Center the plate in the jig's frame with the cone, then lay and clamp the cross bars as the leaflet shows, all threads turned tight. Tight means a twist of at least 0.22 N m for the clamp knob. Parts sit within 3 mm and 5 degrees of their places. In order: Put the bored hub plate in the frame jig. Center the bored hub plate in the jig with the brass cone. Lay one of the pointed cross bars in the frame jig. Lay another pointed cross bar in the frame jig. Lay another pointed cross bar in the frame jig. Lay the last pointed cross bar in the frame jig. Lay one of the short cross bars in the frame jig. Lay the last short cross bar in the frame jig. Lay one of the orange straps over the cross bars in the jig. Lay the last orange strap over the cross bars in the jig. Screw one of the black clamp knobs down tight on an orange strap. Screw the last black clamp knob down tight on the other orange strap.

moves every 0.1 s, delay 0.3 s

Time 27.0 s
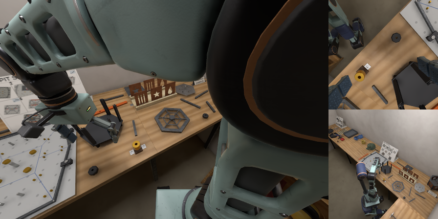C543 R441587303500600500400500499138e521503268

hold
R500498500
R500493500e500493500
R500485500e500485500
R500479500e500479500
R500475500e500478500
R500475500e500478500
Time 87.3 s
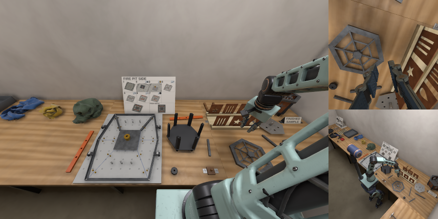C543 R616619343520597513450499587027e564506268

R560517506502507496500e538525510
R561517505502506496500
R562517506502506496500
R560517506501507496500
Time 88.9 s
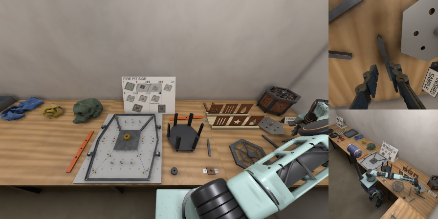C543 R711648349539592507483500599027e615566292

hold
R500511504
R501523507
R501527506500500499500
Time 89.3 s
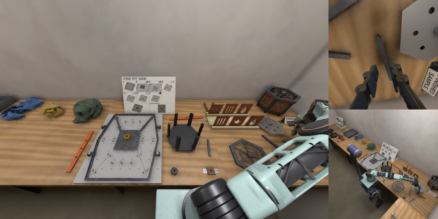C543 R711649349540592507483500599027e615566292

R500521502
R500511500
R500504500
hold
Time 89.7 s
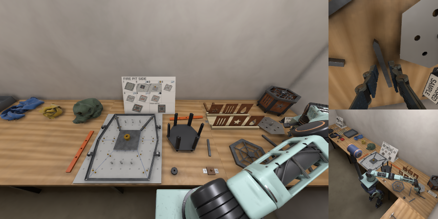C543 R712655351540592507483500599027e616571294

hold
R500500500500500500474
hold
hold
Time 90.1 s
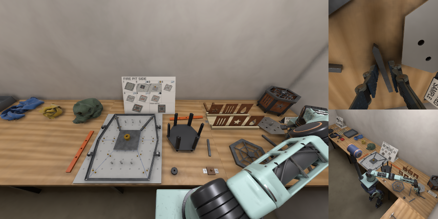C543 R712659351541591507483500599027e616572295

hold
hold
hold
hold
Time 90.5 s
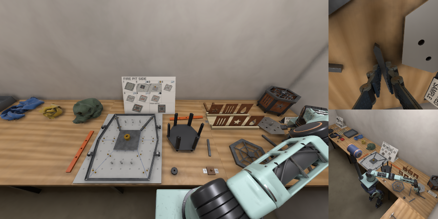C543 R712659351541591507483500599013e616572295

hold
R500480500
R497460500500500501500
R487444499500501502500
R474447499498502504500e489462492
